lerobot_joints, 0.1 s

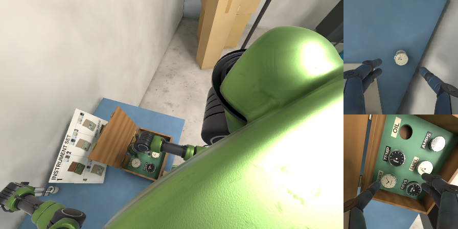R joints -32 -19 112 18 -56 152, 342 -25 146, 0 0 -100, -57 -82 0, 87, tips 0 -52 145, 12 52 146, -12 51 146. L joints 30 22 60 -11 -43 -162, 576 520 113, 0 0 -100, 74 67 0, 78, tips 0 48 146, 12 -47 147, -12 -47 147. Torso joints 816. Base. Head -43 62. Camera 80 -43 1002, 34 -32 -88, -69 -73 0
{"right_j1.pos": -32.0, "right_j2.pos": -18.7, "right_j3.pos": 111.6, "right_j4.pos": 17.7, "right_j5.pos": -56.4, "right_j6.pos": 151.8, "right_grip.pos": 69, "right_thumb_x.pos": 0.0, "right_thumb_y.pos": -52.2, "right_thumb_z.pos": 145.1, "right_index_x.pos": 11.5, "right_index_y.pos": 51.7, "right_index_z.pos": 146.3, "right_middle_x.pos": -11.5, "right_middle_y.pos": 51.3, "right_middle_z.pos": 146.5, "left_j1.pos": 29.7, "left_j2.pos": 21.8, "left_j3.pos": 59.9, "left_j4.pos": -11.4, "left_j5.pos": -42.9, "left_j6.pos": -162.0, "left_grip.pos": 62, "left_thumb_x.pos": 0.0, "left_thumb_y.pos": 48.3, "left_thumb_z.pos": 145.8, "left_index_x.pos": 11.5, "left_index_y.pos": -47.0, "left_index_z.pos": 146.7, "left_middle_x.pos": -11.5, "left_middle_y.pos": -47.1, "left_middle_z.pos": 146.6, "t1.pos": 815.9, "forward.pos": 0.0, "left.pos": 0.0, "turn_left.pos": 0.0, "pan.pos": -43.3, "tilt.pos": 62.1}

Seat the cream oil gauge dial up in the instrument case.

{"right_j1.pos": -32.0, "right_j2.pos": -18.7, "right_j3.pos": 111.6, "right_j4.pos": 17.7, "right_j5.pos": -56.4, "right_j6.pos": 151.8, "right_grip.pos": 69, "right_thumb_x.pos": 0.0, "right_thumb_y.pos": -52.3, "right_thumb_z.pos": 145.1, "right_index_x.pos": 11.5, "right_index_y.pos": 51.5, "right_index_z.pos": 146.4, "right_middle_x.pos": -11.5, "right_middle_y.pos": 51.7, "right_middle_z.pos": 146.6, "left_j1.pos": 29.7, "left_j2.pos": 22.5, "left_j3.pos": 57.2, "left_j4.pos": -11.9, "left_j5.pos": -40.8, "left_j6.pos": -161.4, "left_grip.pos": 63, "left_thumb_x.pos": 0.0, "left_thumb_y.pos": 47.8, "left_thumb_z.pos": 145.8, "left_index_x.pos": 11.5, "left_index_y.pos": -47.2, "left_index_z.pos": 146.6, "left_middle_x.pos": -11.5, "left_middle_y.pos": -47.0, "left_middle_z.pos": 146.6, "t1.pos": 815.9, "forward.pos": 0.1, "left.pos": -0.1, "turn_left.pos": 0.0, "pan.pos": -43.3, "tilt.pos": 62.1}
